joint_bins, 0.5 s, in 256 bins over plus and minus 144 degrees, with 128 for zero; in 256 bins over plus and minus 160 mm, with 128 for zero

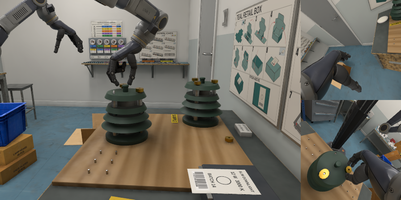R joints 26 62 -81 50 92 -101 -127, 464 -160 194, 0 0 -100, -89 46 0, 27, tips 15 26 124, 24 68 125, 6 68 125, -10 40 66, -22 39 60. L joints 18 9 0 119 11 -92 -14, 436 273 289, 0 0 -100, -100 0 0, 96, tips 15 12 123, 21 -106 124, 4 -106 125, -13 -107 122, -28 -104 102. Torso joints 758. Base. Camera 67 -813 321, 60 76 -25, 79 -62 0

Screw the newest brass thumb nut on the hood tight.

122 131 123 125 125 123 111 72 128 128 128 128 128 128 128 128 128 128 128 128 128 128 128 128 128 128 128 128 128 128 255 128 128 128 128 128 128 128 128 128 128 128 128 128 128 128 128 128 128 128
